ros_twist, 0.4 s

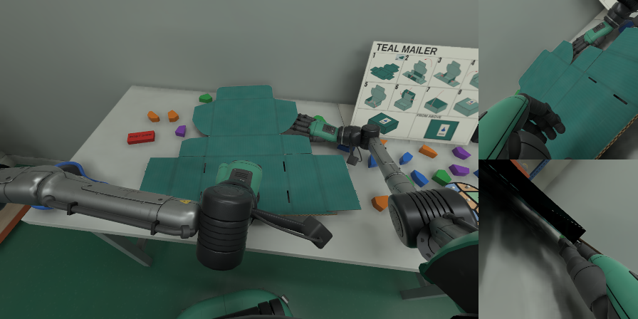R 591 -367 -26, 41 37 -83, 46 70 54, 30, tips 55 104 74, 27 144 97, 4 154 102, -18 145 97, -40 123 85. L 326 -88 134, 15 -3 -99, -90 41 -15, 32, tips 15 -24 124, 21 -70 125, 4 -70 125, -12 -70 121, -27 -73 109. Base. Head -13 44. Camera 133 -19 509, 61 -16 -78, -22 -97 3

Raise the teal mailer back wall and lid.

right_twist: {linear: {x: 0.000, y: 0.000, z: 0.000}, angular: {x: 0.00, y: 0.00, z: 0.00}}
right_gripper: {position: 0.029}
right_thumb: {thumb_x: 0.000, thumb_y: 0.000, thumb_z: 0.000}
right_index: {index_x: 0.000, index_y: 0.000, index_z: 0.000}
right_middle: {middle_x: 0.000, middle_y: -0.004, middle_z: 0.003}
right_ring: {ring_x: 0.000, ring_y: 0.000, ring_z: 0.000}
right_little: {little_x: 0.000, little_y: 0.000, little_z: 0.000}
left_twist: {linear: {x: 0.120, y: -0.028, z: -0.130}, angular: {x: 0.04, y: 0.25, z: 0.03}}
left_gripper: {position: 0.041}
left_thumb: {thumb_x: 0.000, thumb_y: 0.010, thumb_z: 0.000}
left_index: {index_x: 0.000, index_y: -0.009, index_z: 0.000}
left_middle: {middle_x: 0.000, middle_y: -0.010, middle_z: 0.000}
left_ring: {ring_x: 0.000, ring_y: -0.012, ring_z: 0.000}
left_little: {little_x: 0.000, little_y: -0.011, little_z: 0.000}
cmd_vel: {linear: {x: 0.000, y: 0.000}, angular: {z: 0.000}}
head: {pan: 0.00, tilt: 0.00}
